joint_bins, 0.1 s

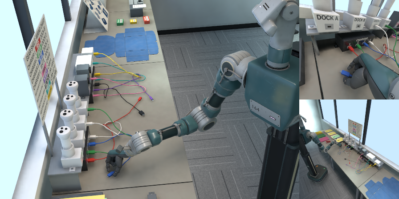R joints 4 22 4 91 -12 -67 90, 534 -409 17, 41 7 -91, 18 -98 0, 14, tips 15 26 125, 15 68 126, 7 43 74, -10 41 66, -21 40 59. Torso joints 733. Base. Camera 995 636 1168, -45 -69 -57, -82 57 -5

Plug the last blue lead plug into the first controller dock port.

128 128 128 128 128 128 128 37 128 128 128 128 127 127 128 128 128 128 128 128 128 128 128 128 128 128 128
